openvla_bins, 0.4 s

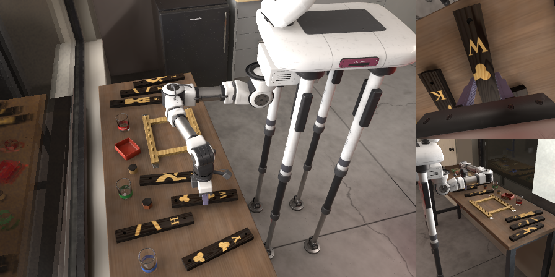R -14 218 1282, 2 73 69, 15 68 -72, 41. Base. Camera 1073, 0 -73 -69

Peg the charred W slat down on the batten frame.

115 71 112 128 126 126 60 128 128 128
